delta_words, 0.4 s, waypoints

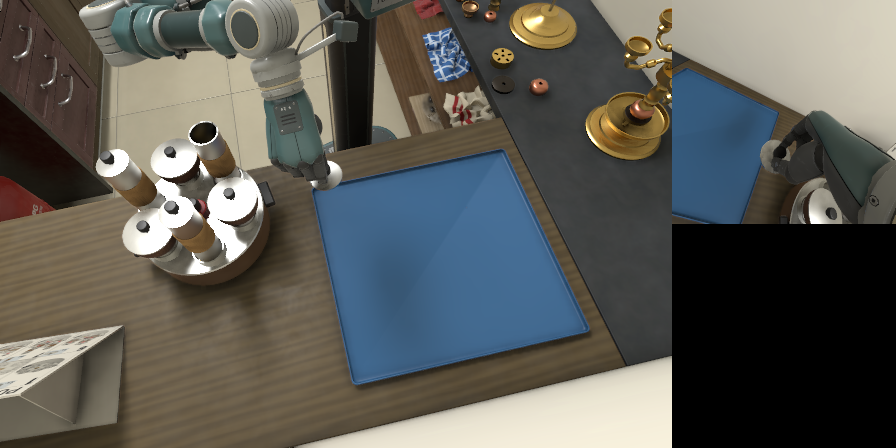R -50 542 350, 17 98 2, 12 0 -99, 5, tips 17 32 124, 15 60 125, 6 45 63, -10 43 56, -22 42 51. Base. Camera 811, -5 90 43, 100 5 0

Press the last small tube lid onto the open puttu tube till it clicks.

R left 130 up 52 away 54 cw 1 close 5t503528489i506473487m500500500r500499500l501500501 B500500500
